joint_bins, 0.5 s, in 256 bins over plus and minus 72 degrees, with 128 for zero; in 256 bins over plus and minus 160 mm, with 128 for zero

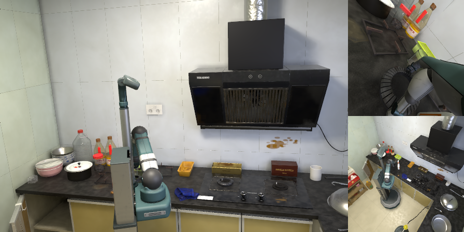R joints -99 52 88 2 0, -53 652 58, 0 1 -100, -15 99 1, 96, tips 15 -20 119, 21 107 124, 4 108 124. Torso joints 604. Base. Camera -9 -1489 1041, 13 96 -23, 99 -15 -5

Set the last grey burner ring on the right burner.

128 104 128 152 128 255 128 128 128 128 128 128 128 128 128 128 128 128 128
